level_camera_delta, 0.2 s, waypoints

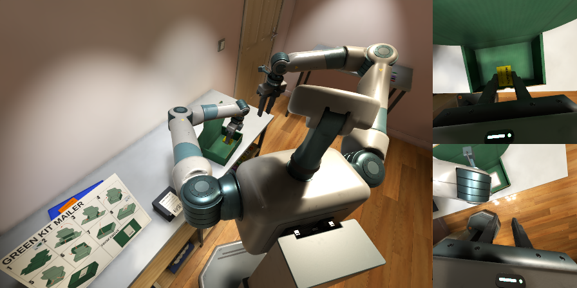R 261 627 814, -4 100 6, 88 0 48, 40. L 107 880 866, -17 98 9, 49 1 87, 39. Base. Camera 1845, 3 73 68, 100 -4 0

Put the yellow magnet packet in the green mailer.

R500500500500500500500 L504550508501500500498 B500500500
